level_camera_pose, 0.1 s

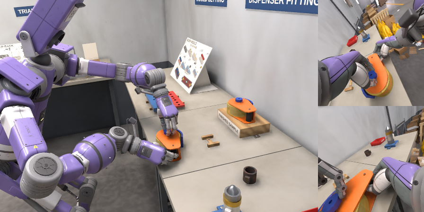R 7 566 784, 67 55 50, 60 0 -80, 8, tips 15 30 124, 15 62 125, 7 45 62, -10 43 56. L -9 515 873, 0 100 1, -46 -1 89, 23, tips 16 -29 124, 24 -67 125, 6 -67 125, -10 -41 59. Camera 1390, -3 42 91, 100 8 0
R502641446567555550560500420008t500500500i500500500m500500500r500500500 L498629468500600501454499589023t500500500i500500500m500500500r500500500

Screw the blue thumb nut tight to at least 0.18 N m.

R502641446567555550560500420000t503522492i504479492 L498629468500600501499499600009t499484495i499507498m500509497r500499498
